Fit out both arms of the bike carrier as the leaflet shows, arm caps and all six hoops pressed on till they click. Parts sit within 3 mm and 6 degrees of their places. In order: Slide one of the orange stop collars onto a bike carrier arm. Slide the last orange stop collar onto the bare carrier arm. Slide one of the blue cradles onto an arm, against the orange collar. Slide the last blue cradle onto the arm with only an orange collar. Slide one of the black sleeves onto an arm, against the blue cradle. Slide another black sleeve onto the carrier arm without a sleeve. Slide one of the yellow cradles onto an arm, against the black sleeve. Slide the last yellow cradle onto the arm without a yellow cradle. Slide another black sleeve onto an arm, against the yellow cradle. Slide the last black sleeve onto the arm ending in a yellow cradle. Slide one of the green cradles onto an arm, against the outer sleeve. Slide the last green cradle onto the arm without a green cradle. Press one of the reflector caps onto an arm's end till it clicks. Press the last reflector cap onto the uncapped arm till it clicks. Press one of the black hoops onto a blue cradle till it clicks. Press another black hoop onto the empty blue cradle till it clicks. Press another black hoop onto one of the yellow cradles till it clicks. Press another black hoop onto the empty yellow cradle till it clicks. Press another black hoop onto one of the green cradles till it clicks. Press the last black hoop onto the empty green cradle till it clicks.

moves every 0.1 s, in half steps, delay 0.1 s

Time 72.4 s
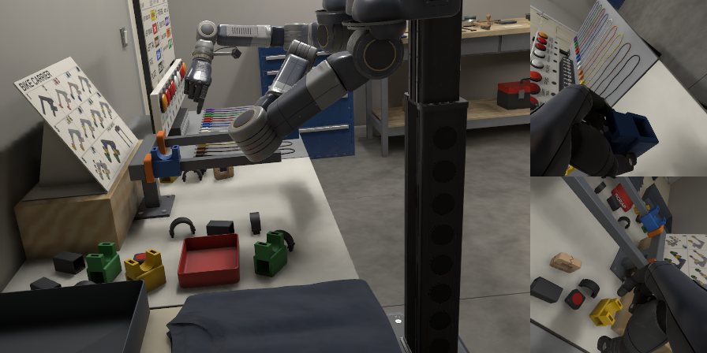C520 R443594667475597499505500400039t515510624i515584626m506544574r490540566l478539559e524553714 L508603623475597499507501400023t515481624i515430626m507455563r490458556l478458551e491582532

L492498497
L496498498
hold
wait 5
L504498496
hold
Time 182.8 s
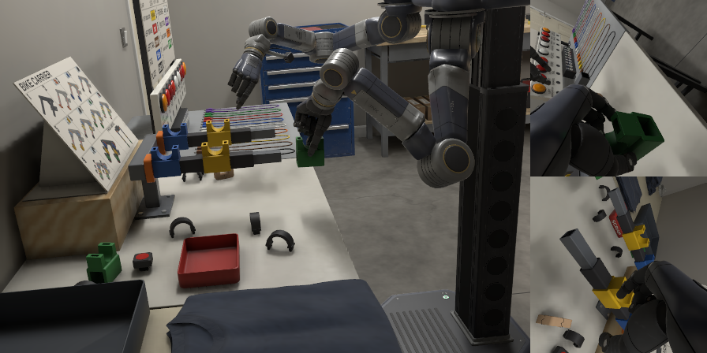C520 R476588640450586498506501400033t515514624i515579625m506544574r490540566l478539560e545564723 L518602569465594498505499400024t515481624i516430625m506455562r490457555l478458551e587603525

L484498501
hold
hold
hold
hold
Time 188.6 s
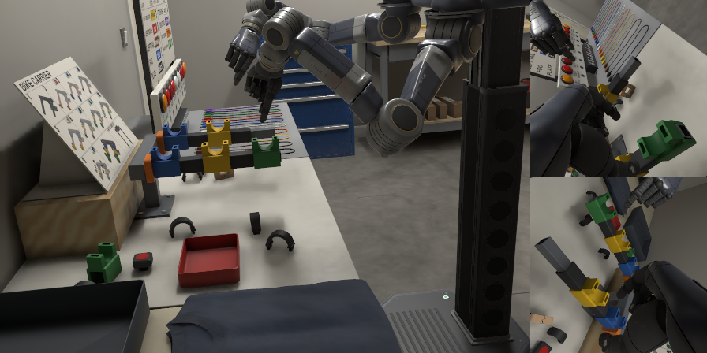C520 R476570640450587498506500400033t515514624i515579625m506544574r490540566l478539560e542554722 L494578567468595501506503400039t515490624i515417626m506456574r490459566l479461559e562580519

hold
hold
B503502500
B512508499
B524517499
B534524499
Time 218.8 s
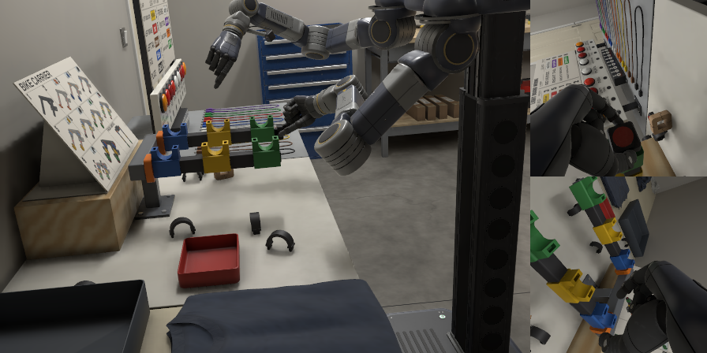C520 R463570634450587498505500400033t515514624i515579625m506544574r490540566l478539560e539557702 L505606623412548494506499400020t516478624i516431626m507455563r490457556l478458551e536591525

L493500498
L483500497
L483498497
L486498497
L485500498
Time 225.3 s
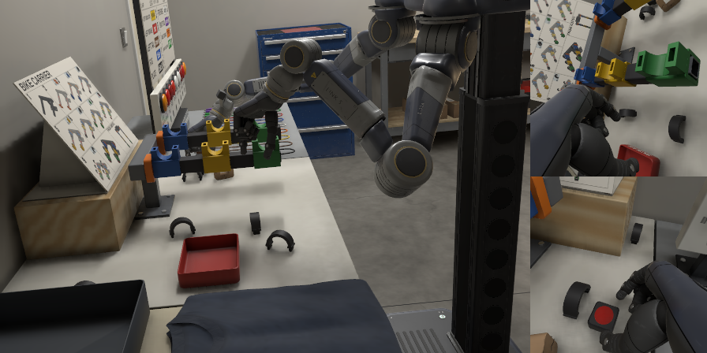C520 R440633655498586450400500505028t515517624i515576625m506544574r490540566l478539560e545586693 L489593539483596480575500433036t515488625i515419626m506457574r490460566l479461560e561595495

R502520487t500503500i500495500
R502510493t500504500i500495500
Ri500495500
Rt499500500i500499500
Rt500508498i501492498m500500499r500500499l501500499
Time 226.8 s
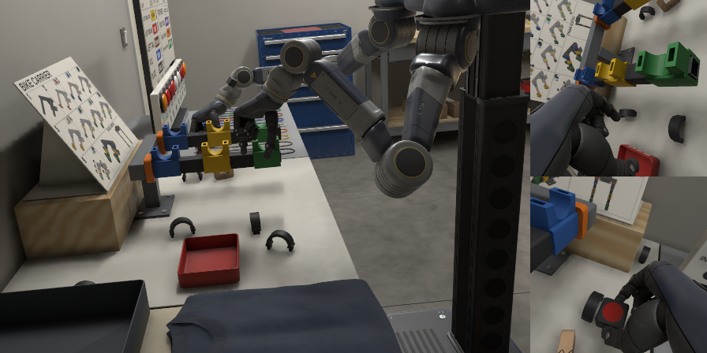C520 R448614649491592461401487491019t515523624i514570625m506544565r490541558l479540553e550580701 L489593539483596480574500433036t515488625i515419626m506457574r490460566l479461560e561595495

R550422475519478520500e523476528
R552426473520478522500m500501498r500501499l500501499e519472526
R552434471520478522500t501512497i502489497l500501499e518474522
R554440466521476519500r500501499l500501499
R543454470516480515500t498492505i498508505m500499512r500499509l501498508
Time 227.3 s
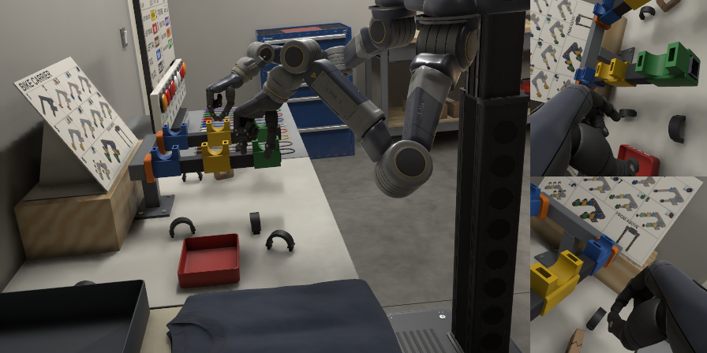C520 R461595642479595477410472467000t517540620i517552621m506545562r490542556l478541551e557574708 L489593539483596480574500433036t515488625i515419626m506457574r490460566l479461560e561595495

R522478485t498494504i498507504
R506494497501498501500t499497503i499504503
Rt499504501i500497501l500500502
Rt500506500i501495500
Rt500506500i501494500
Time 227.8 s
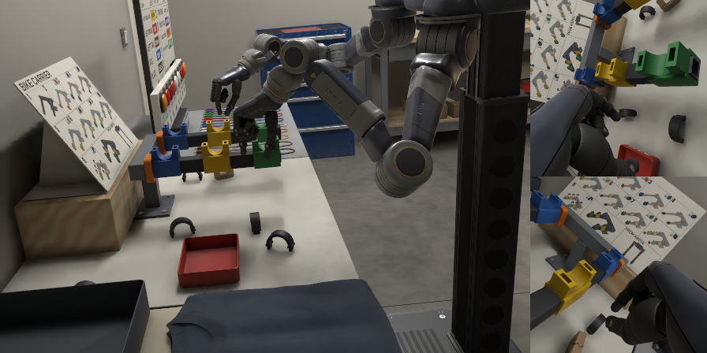C520 R464592640477595479412470463000t515538625i516555626m506544574r490540566l479539559e557573709 L489593539483596480575500433036t515488625i515419626m506457574r490460566l479461560e561595495

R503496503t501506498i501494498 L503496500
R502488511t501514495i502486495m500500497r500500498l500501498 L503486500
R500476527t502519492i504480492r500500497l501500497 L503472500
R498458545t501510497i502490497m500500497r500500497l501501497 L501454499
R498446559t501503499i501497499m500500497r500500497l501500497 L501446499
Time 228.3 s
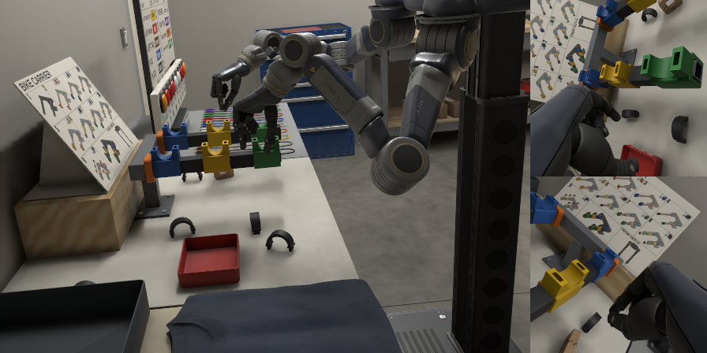C520 R463587646477595479412470463000t515542624i517551626m506544571r490540563l479539557e559570711 L489587538483596480575500433036t515488625i515419626m506457574r490460566l479461560e557591494

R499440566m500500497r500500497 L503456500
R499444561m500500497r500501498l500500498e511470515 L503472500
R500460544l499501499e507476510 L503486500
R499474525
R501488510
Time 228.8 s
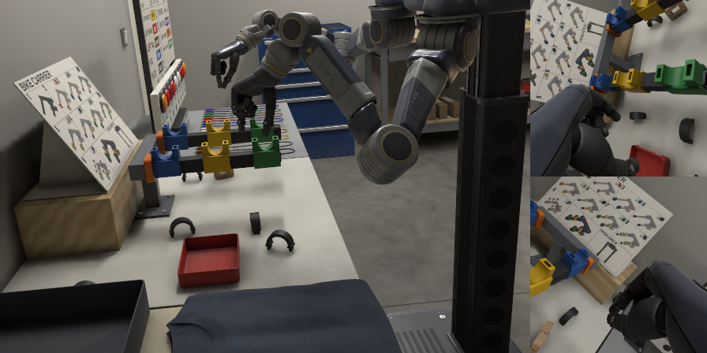C520 R463575660477595479412470463000t515541624i517552626m506544567r490541560l478540554e562564714 L489581539483596480574500433036t515488625i515419626m506457574r490460566l479461560e553586493

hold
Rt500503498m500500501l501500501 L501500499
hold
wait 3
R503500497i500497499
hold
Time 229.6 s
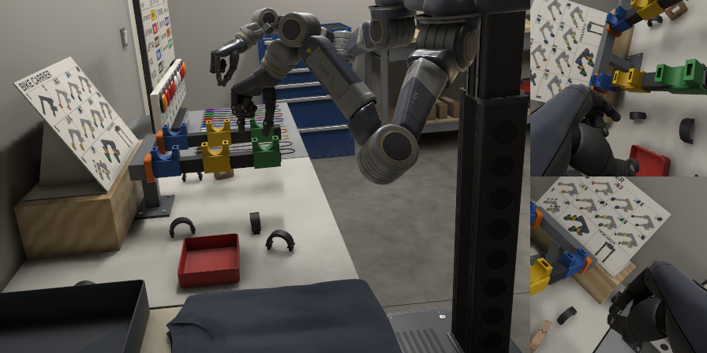C520 R463575660477595479412470463000t515540623i517552626m506544568r490541560l479540555e562564714 L489581539483596480575500433036t515488625i515419626m506457574r490460566l479461560e553586493

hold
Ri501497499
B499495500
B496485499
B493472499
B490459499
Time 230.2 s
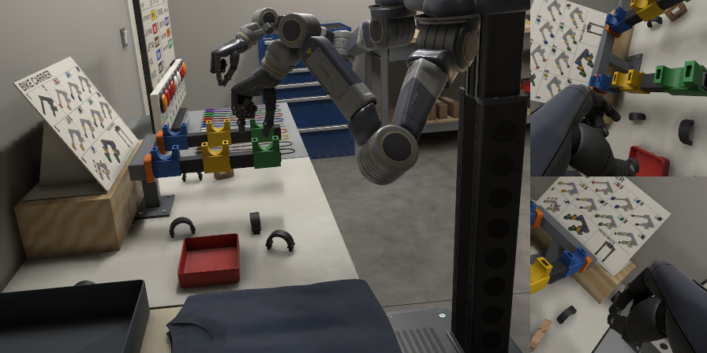C520 R463575663477595480412471462000t515540623i517552626m506544568r490541560l479540555e563564720 L490581542483597481574500433036t515488625i515419626m506457574r490460566l479461560e554586499

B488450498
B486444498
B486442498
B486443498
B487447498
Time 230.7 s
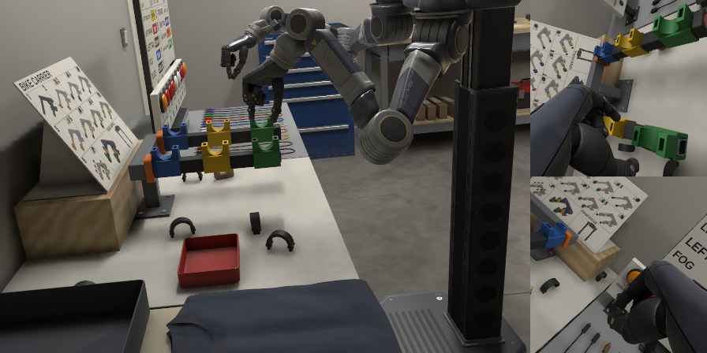C520 R470575695476595479412470463000t515540623i517552626m506544568r490541560l479540555e570564751 L495581574482596480574500433036t515488625i515419626m506457574r490460566l479461560e559586530

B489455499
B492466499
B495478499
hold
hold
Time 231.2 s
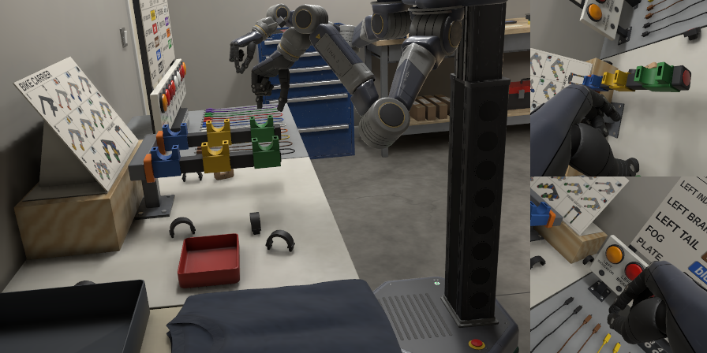C520 R474575716476595479412470464000t515540623i517552626m506544568r490541560l479540555e573564768 L499581594482596480574499432036t515488625i515419626m506457574r490460566l479461560e562586547

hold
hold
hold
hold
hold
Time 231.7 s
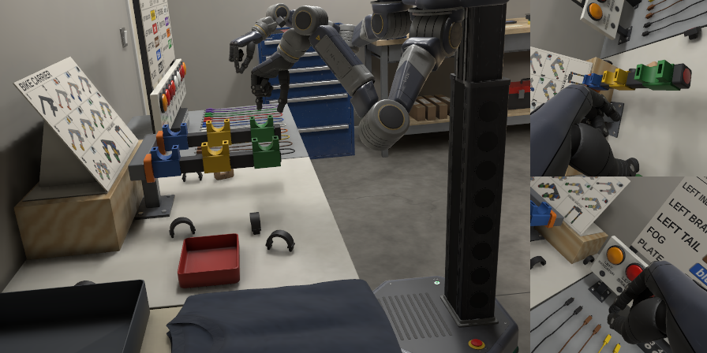C520 R473575715476595479412470464000t515540623i517552626m506544568r490541560l479540555e573564767 L498581593482596480574500432036t515488625i515419626m506457574r490460566l479461560e562586546

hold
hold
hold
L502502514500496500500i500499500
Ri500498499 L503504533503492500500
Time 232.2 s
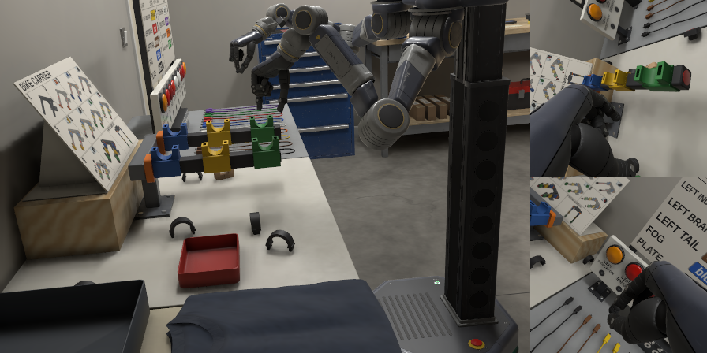C520 R473575715476595479412470464000t515540623i517552626m506544568r490541560l479540555e573564767 L498581593482596480574500433036t515488625i515419626m506457574r490460566l479461560e561586547

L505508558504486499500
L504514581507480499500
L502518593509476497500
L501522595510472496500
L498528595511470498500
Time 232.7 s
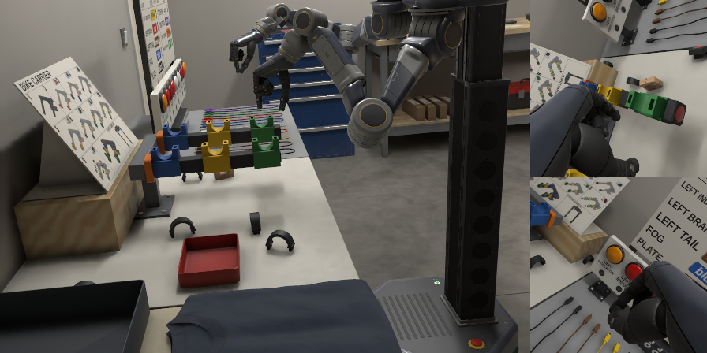C520 R473575715476595479412470464000t515541623i517552625m506544568r490541560l479540555e573564767 L499585613488598483585502447036t515488625i515418626m506457574r490460566l479461560e551587559

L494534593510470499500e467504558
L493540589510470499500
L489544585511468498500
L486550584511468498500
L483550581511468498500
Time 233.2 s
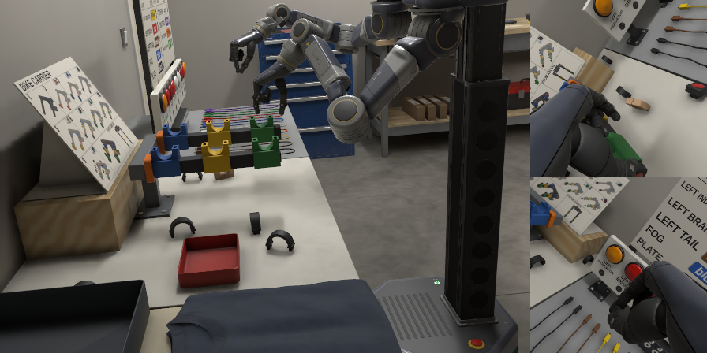C520 R473575715476595479412470464000t515541623i517552625m506544568r490541560l479540555e573564767 L496596639495599490597503474036t515488625i515418626m506457574r490460566l479461560e544589577

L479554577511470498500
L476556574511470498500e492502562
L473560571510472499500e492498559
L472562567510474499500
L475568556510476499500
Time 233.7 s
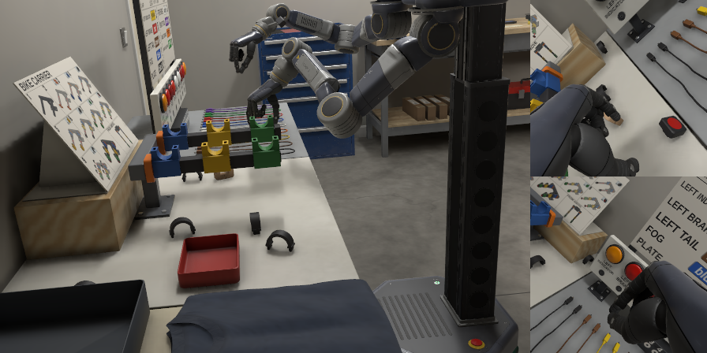C520 R473575715476595479412470464000t515541623i517552625m506544568r490541560l479540555e573564767 L489612660499600499600501502036t515488625i515418626m506457574r490460566l479461560e542590595

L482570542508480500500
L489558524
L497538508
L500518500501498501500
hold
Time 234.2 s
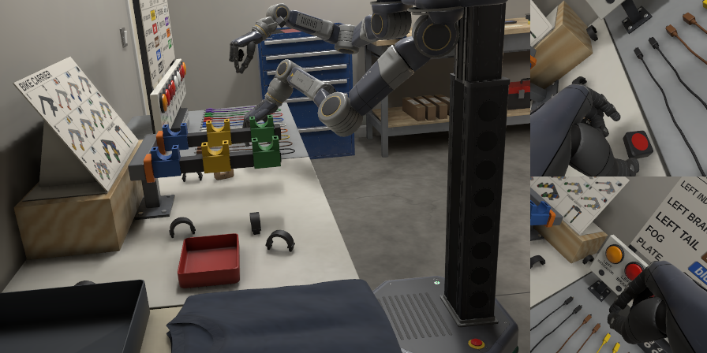C520 R473575715476595479412470464000t515541623i517552625m506544568r490541560l479540555e573564767 L486627669500600503599500514036t515488625i515418626m506457574r490460566l479461560e545593601

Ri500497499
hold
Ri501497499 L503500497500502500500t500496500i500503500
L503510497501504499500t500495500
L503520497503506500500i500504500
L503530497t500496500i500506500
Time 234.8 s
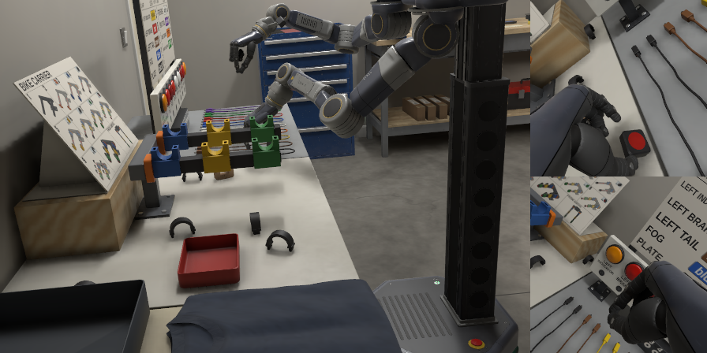C520 R473575715476595479412470464000t515541623i518552625m506544568r490541560l479540555e573564767 L486630669500600504599500512030t515484625i515421626m506457574r490460566l479461560e546594600

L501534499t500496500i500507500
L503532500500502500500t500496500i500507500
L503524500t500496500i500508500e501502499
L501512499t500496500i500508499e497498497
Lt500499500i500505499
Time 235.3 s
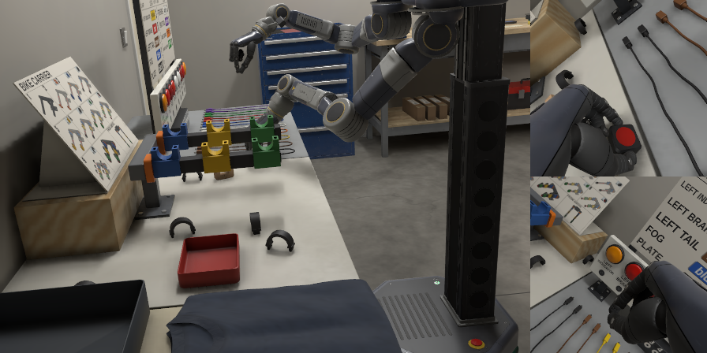C520 R473575715476595479412470464000t515541623i518552625m506544568r490541560l479540555e573564767 L486637669499600504599500511022t515480625i515430626m506457574r490460566l479461560e547596599

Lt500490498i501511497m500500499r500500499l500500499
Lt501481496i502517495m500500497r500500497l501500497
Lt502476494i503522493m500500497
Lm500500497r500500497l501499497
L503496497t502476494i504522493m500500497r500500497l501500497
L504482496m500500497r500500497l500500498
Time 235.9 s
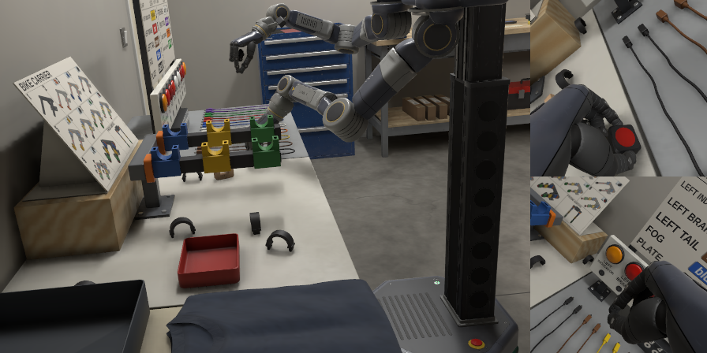C520 R473575715476595479412470464000t515541623i518552625m506544568r490541560l479540555e573564767 L486637669500600504599500511020t515479625i515432625m506457570r490460562l479461556e547596599

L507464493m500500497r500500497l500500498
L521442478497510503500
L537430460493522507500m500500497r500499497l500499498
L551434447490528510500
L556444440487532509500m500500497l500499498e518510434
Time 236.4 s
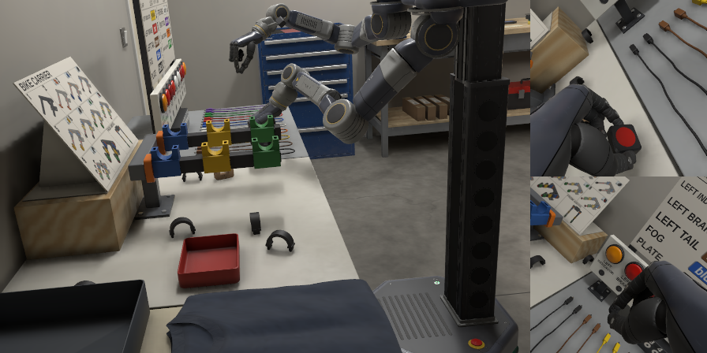C520 R473575715476595479412470464000t515541623i518552625m506544568r490541560l479540555e573564767 L491624663496600501600504500020t515479625i516432626m506456566r491460558l479460553e548597590

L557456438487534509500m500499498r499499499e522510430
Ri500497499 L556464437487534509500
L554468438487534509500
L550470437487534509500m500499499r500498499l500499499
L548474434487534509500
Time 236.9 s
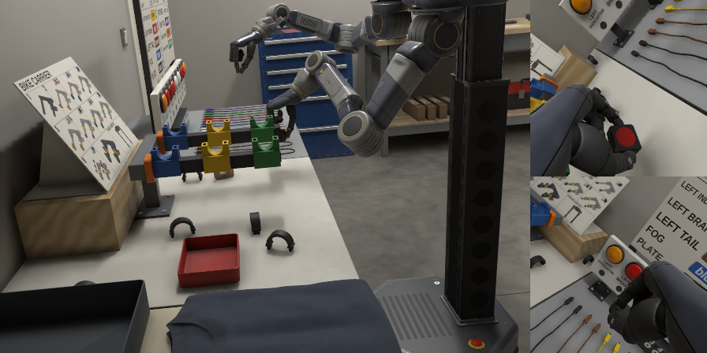C520 R473575715476595479412470464000t515541623i517552625m506544568r490541560l479540555e573564767 L505613646485599492594512468020t515479625i516432626m506455563r490459557l478459551e558601572

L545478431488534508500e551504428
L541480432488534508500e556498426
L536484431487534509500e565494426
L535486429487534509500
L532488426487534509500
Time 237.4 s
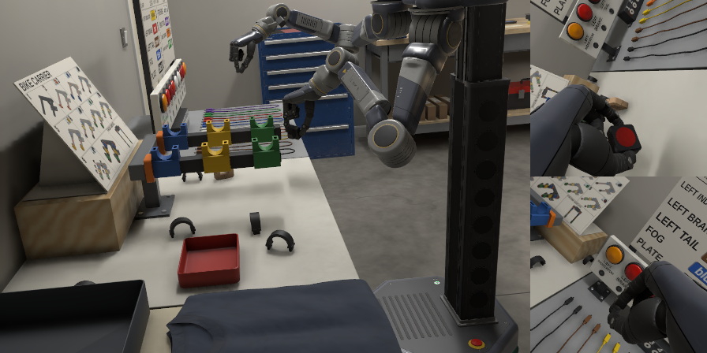C520 R473575715476595479412470464000t515541623i517552625m506544568r490541560l479540555e573564767 L516607628472595488578515439021t515479625i516432626m506455562r490457556l478458550e575601552

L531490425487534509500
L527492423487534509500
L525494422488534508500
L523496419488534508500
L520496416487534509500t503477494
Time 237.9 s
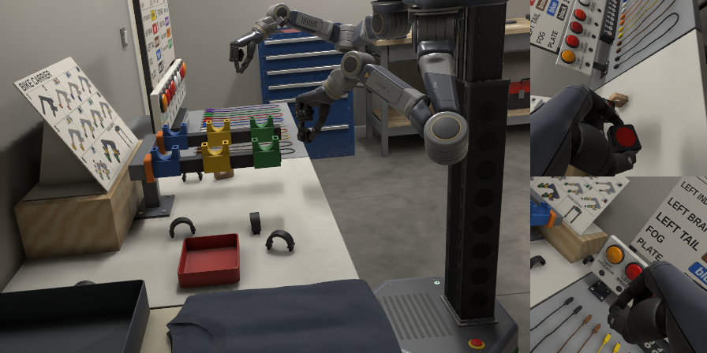C520 R473575715476595479412470464000t515541623i517552625m506544568r490541560l479540555e573564767 L522605607459591488552512415021t515479625i516432626m506455562r490457556l478458550e603590534

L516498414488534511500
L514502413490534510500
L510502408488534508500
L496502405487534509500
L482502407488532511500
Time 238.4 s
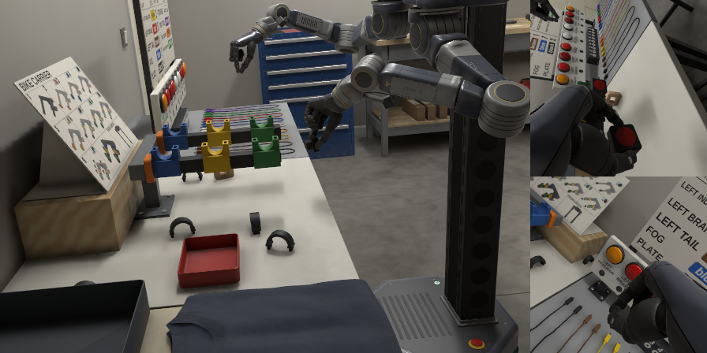C520 R473575715476595479412470464000t515541623i517552625m506544568r490541560l479540555e573564767 L525605583448585493522505403021t516479625i516432626m506455562r490457556l478458550e624577529

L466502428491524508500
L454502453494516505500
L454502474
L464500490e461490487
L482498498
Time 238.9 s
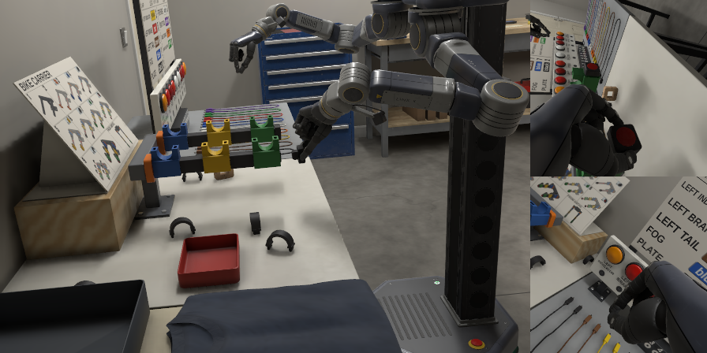C520 R473575715476595479412470464000t515541623i517552625m506544568r490541560l479540555e573564767 L514605568443582497506501400021t516479625i516432626m506455562r490457556l478458550e615576527

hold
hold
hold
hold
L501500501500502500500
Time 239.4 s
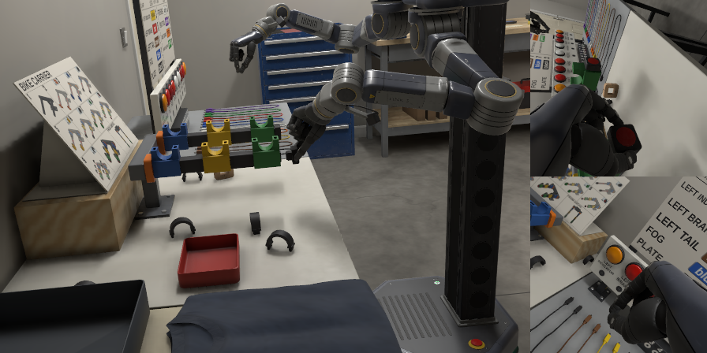C520 R473575715476595479412470464000t515541623i517552625m506544568r490541560l479540555e573564767 L513605568442582497506500400021t516479625i516432626m506455562r490457556l478458550e614576526

L500500500
L497498500500500503500
L493498501
L490498501
L489498500
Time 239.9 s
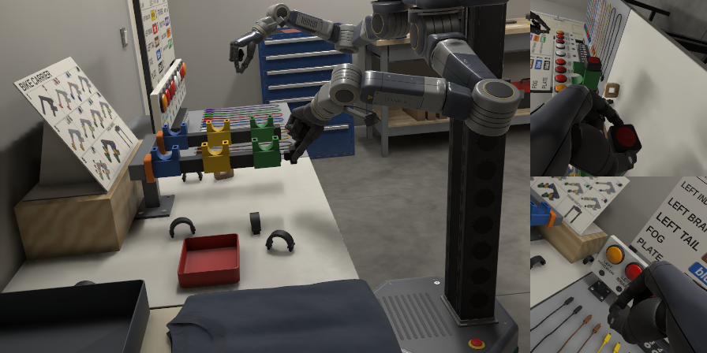C520 R473575715476595479412470464000t515541623i517552625m506544568r490541560l479540555e573564767 L511605568442581497506501400021t516479625i516432626m506455562r490457556l478458550e612576526

L487498498
L489500500
L493500498
L496500498
L497500500
